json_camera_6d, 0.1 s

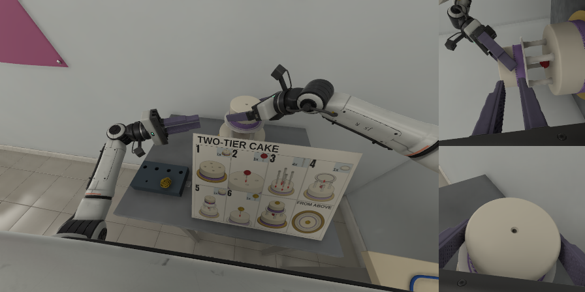R 91 -137 564, -51 -9 86, 77 -50 41, 128. L -84 -88 528, 97 -19 12, 3 63 78, 22. Base. Camera 548, 0 -63 -77
{"right": {"position": [0.091, -0.137, 0.564], "rotation": [-0.390, -0.864, -0.320, 0.766, -0.497, 0.408], "gripper": 0.128}, "left": {"position": [-0.084, -0.088, 0.528], "rotation": [0.226, 0.754, -0.617, 0.029, 0.628, 0.778], "gripper": 0.022}, "base": [0.000, 0.000, 0.000]}

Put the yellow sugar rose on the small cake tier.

{"right": {"position": [0.099, -0.135, 0.552], "rotation": [-0.390, -0.864, -0.319, 0.766, -0.497, 0.408], "gripper": 0.128}, "left": {"position": [-0.083, -0.084, 0.528], "rotation": [0.243, 0.729, -0.640, 0.029, 0.654, 0.756], "gripper": 0.022}, "base": [0.000, 0.000, 0.000]}
